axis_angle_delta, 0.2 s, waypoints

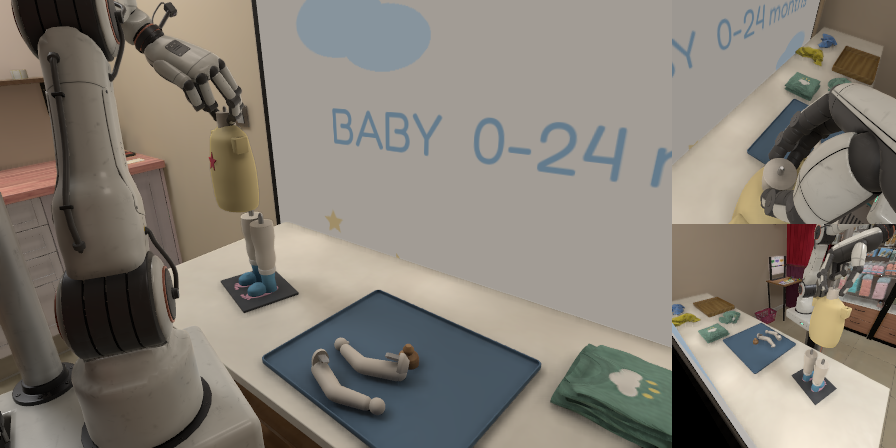R 383 446 490, 39 18 -90, 41 -91 -1, 32, tips 21 38 177, 33 91 178, 8 92 178, -14 60 80, -31 60 73. Base. Camera 40 -557 618, 49 79 -37, 84 -55 -6

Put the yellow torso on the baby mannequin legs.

position: -0.8 1.2 -1.2; rotation: -0.07 0.12 -0.99 4.3; gripper: 1.7; thumb: 0.3 3.2 -1.0; index: -0.2 -1.7 -0.5; middle: 0.0 -1.5 -0.6; ring: 0.0 0.0 0.0; little: 0.1 0.0 0.0
base: 0.0 0.0 0.0
